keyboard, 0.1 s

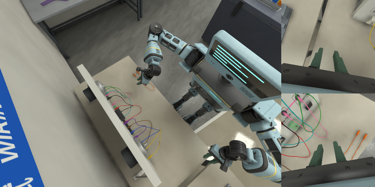R -25 915 471, -52 85 4, 6 -1 100, 30. L 402 877 -81, -32 91 -28, -65 0 76, 30. Base. Camera 1133, -1 93 37, 100 1 0

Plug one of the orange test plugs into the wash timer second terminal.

R> a5 f7 w11 e4 j1
